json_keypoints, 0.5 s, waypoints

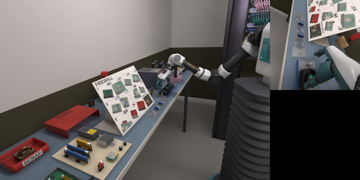R 550 -295 75, 2 -12 -99, 76 64 -6, 93, tips 15 -8 124, 23 98 127, 6 102 126, -10 40 66, -21 39 60. Base. Camera 563 854 479, 17 -92 -34, -99 -16 -6
{"arm": {"points": [547.8, -281.4, 193.7, 506.7, -331.7, 78.0, 593.1, -258.8, 71.1], "thumb": [15.1, -8.4, 124.2], "index": [23.2, 97.8, 126.7], "middle": [5.9, 101.8, 125.7], "ring": [-9.7, 40.4, 66.2], "little": [-21.5, 39.3, 59.7]}, "base": [0.0, 0.0, 0.000]}

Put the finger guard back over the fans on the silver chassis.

{"arm": {"points": [583.3, -132.7, 175.7, 564.4, -186.7, 55.8, 601.4, -79.0, 55.5], "thumb": [15.3, -8.6, 124.2], "index": [23.7, 101.9, 125.1], "middle": [5.9, 102.0, 125.7], "ring": [-9.7, 40.0, 65.7], "little": [-21.1, 39.2, 58.9]}, "base": [-0.1, 0.0, 0.000]}
